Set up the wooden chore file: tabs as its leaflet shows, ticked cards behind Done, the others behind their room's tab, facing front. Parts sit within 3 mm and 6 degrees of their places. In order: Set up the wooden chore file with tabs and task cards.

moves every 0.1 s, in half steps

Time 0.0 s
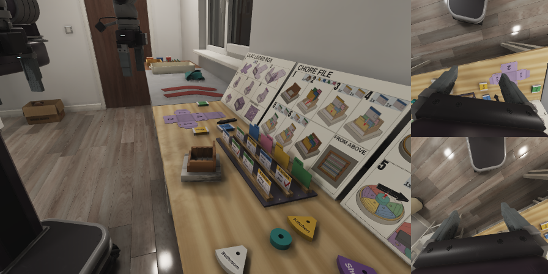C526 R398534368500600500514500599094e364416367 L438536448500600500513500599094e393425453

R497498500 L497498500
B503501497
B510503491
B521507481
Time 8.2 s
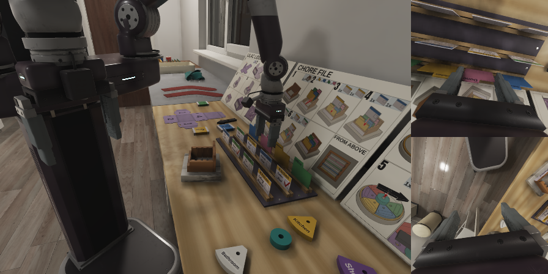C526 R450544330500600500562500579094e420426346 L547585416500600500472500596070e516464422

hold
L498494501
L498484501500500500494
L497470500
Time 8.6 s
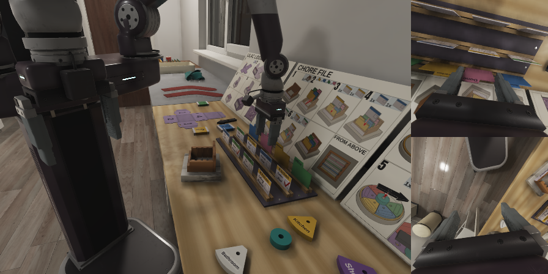C526 R450544330500600500562500579094e420426346 L547583416500600500472500596070e516463422

L497456500
L493442498500502500500
L490428495500506500500
L471424485501510502500
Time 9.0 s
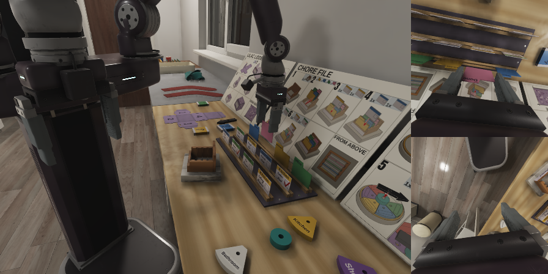C526 R450544330500600500562500579094e420426346 L546570415501600500475500597070e511454423

L447428472501512502500
L424446460501512502500
L409466452498512501500
L400486448498512501500
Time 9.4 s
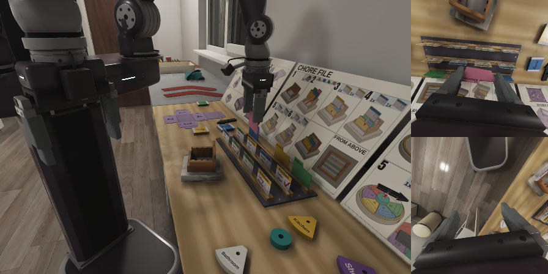C526 R449544330500600500562500579094e420426346 L531561406501600500483500599070e500442418

L400496448500512503500
L402498450500514503500
L402500450498514501500
L410502453498512501500
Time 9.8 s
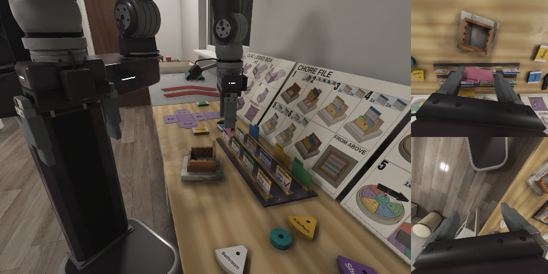C526 R450544330500600500562500579094e420426346 L511560396501600501492499600070e490438410

L420504458498510501500
L437512470498508501500
L456526480498506501500
L474532488500506503500
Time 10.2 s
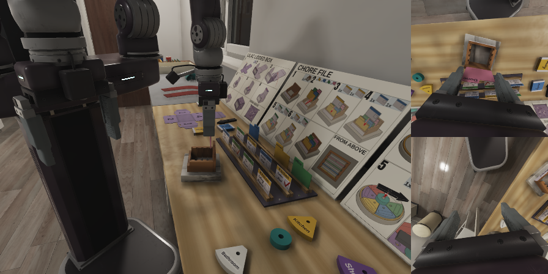C526 R449544330500600500562500579094e420426346 L499564390501600501498499600070e484439403

L486528493
L493520498498502501500
L494512500
L496506501
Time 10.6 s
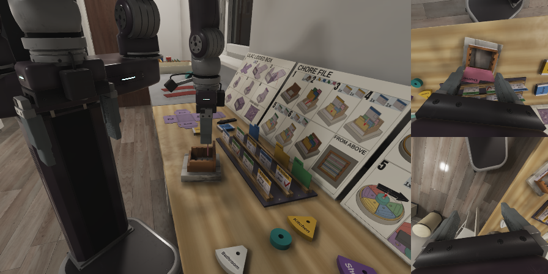C526 R449544330500600500562500579094e420426346 L498568389500600500499500600070e486442400

L498504501
hold
hold
hold
hold
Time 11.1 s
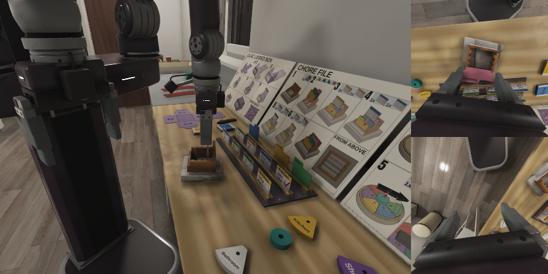C526 R449544330500600500562500579094e420426346 L499569389500600500499500600070e487443400

L498506504499502498500
L498514504
L500518503
L500518503
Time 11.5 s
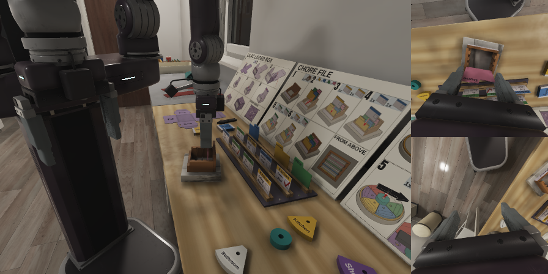C526 R449544330500600500562500579094e420426346 L499572390500600500500500600070e488445399

L498526501
L498534501
L498534501
Re502500499 L498526501e505528493
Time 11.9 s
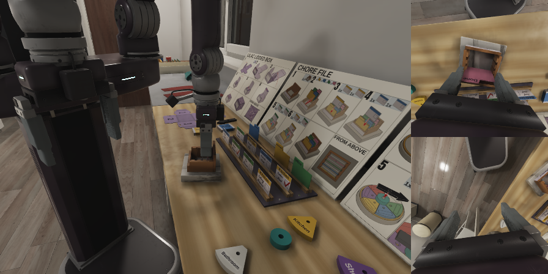C526 R450544330500600500562500579094e420426346 L499579390500600500500500600070e491451397

L497518500e500518497
L498508501e499508498
L498502501e498504501
hold
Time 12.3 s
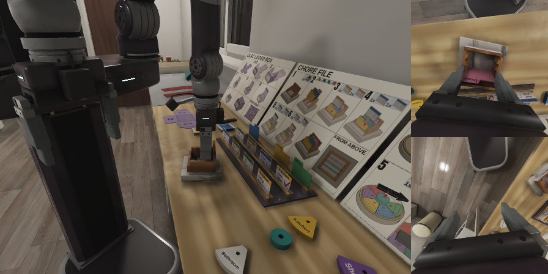C526 R449544330500600500562500579094e420426346 L499580390500600500500500600070e491453397

hold
hold
L498502501500500500510
hold
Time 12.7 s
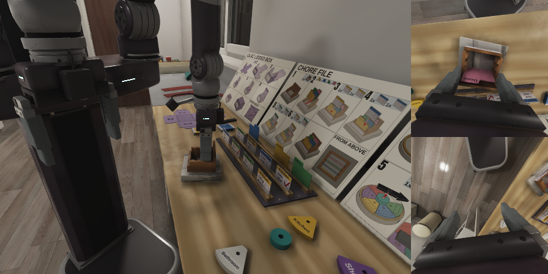C526 R449544330500600500562500579094e419426346 L498581390500600500500500600080e491453397

hold
hold
L498496501
L498486501
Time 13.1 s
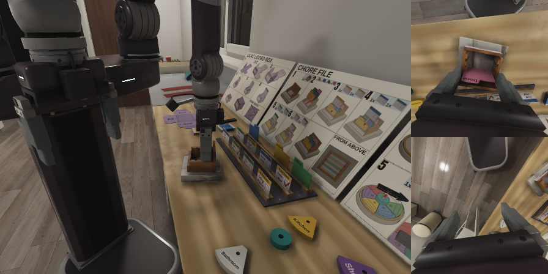C526 R449544330500600500562500579094e419426346 L498580390500600500500500600080e491454397

L498472501
L498458501
Re498500501 L503452500e485458513
L525458492500496500500
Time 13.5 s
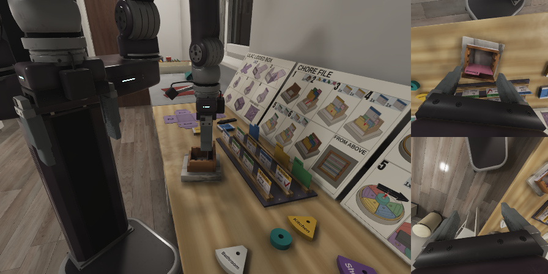C526 R449544330500600500562500579094e419426346 L499572390500600500500500600080e488447400

L551472485500492500500
L578486478500490500500
L596494473500488500500
L602496471502488499500
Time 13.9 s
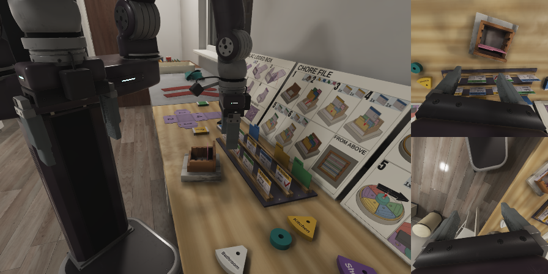C526 R450544330500600500562500579094e419426347 L516569385500600500492500600080e493446401

L602498471502488499500
L603498473502486499500
L603498473499486498500
L602500471499488498500
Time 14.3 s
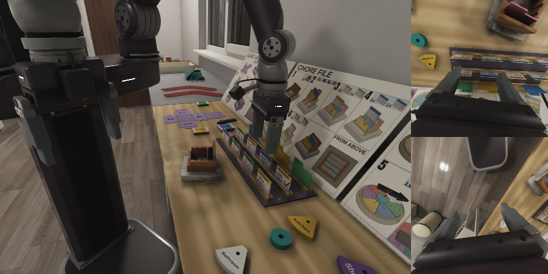C526 R449544330500600500562500579094e419426347 L538569379499600500483500599080e502454401

L596502473500488497500
L584508475500490497500
L572512480500490497500
L555518484499492498500
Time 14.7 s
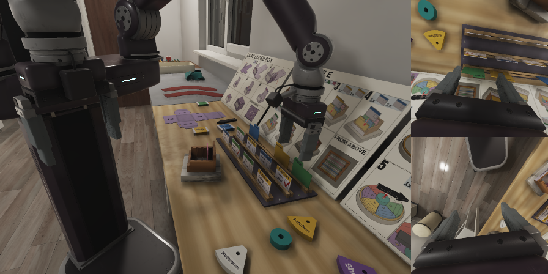C526 R450544330500600500562500579094e419426347 L555571374499600501476499597080e510465400

L539520487499494498500
L525522492
L513520497500498497500
L504514499500498497500
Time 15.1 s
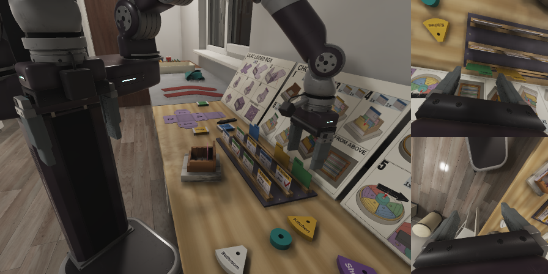C526 R450544330500600500562500579094e419426347 L560576372499600501473499596080e513472399

L500508500499498498500
L499502498
hold
L498500501
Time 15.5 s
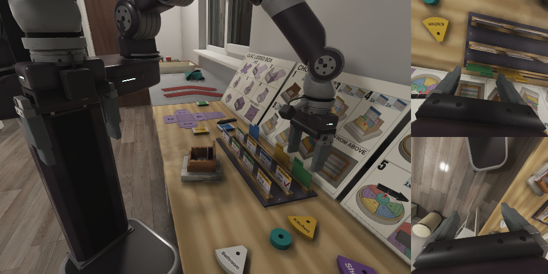C526 R449544330500600500562500579094e419426347 L560577372500600500473500596080e513474399

L498500501
hold
hold
L497510500
L497522500
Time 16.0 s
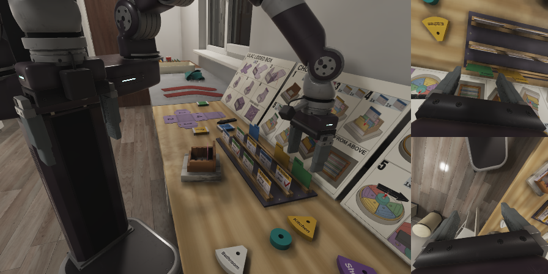C526 R449544330500600500562500579094e419426347 L560578372500600500473500596080e514474398

L496532501
L498532501
L498524501
L498514501
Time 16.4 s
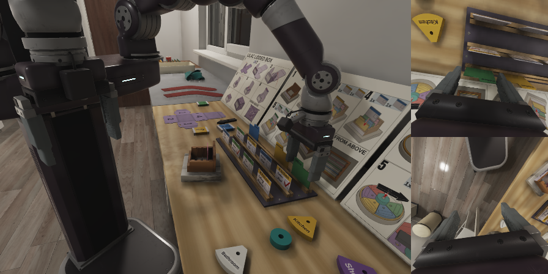C526 R450544330500600500562500579094e419426347 L560584372500600500473500596080e515479398

hold
L497500500
L497498500500500500486
hold
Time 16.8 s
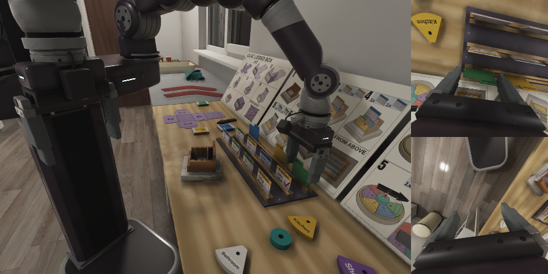C526 R449544330500600500562500579094e419426347 L560585372500600500473500596071e515480398

hold
hold
hold
L498490501500500500494
L498478501
